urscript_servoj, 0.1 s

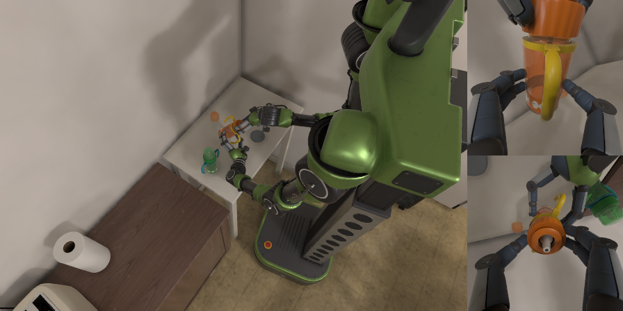R joints -24 -19 124 -42 -88 -48, 455 -158 985, 66 13 -74, 6 97 23, 51, tips 0 -33 145, 12 35 147, -12 34 146. L joints -28 9 44 112 -55 -79, 507 -139 914, 68 -67 30, -46 -71 -53, 55, tips 0 36 145, 12 -37 146, -12 -36 147. Torso joints 744. Camera 158 570 2048, 21 -46 -86, -92 -39 -2
servoj([-0.4184, -0.3384, 2.1568, -0.7295, -1.5404, -0.8329]) # right
rq_move(153) # right
set_thumb([0.000, -0.033, 0.145]) # right
set_index([0.012, 0.035, 0.147]) # right
set_middle([-0.012, 0.034, 0.146]) # right
servoj([-0.4811, 0.1571, 0.7630, 1.9571, -0.9536, -1.3856]) # left
rq_move(144) # left
set_thumb([0.000, 0.036, 0.145]) # left
set_index([0.012, -0.037, 0.146]) # left
set_middle([-0.012, -0.036, 0.147]) # left
set_torso([0.744])

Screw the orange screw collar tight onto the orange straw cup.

servoj([-0.2961, -0.2602, 2.1693, -0.3774, -1.8105, -0.4600]) # right
rq_move(183) # right
set_thumb([0.000, -0.010, 0.138]) # right
set_index([0.012, 0.014, 0.142]) # right
set_middle([-0.012, 0.015, 0.142]) # right
servoj([-0.4818, 0.1566, 0.7629, 1.9583, -0.9530, -1.3876]) # left
rq_move(174) # left
set_thumb([0.000, 0.012, 0.139]) # left
set_index([0.012, -0.017, 0.142]) # left
set_middle([-0.012, -0.016, 0.143]) # left
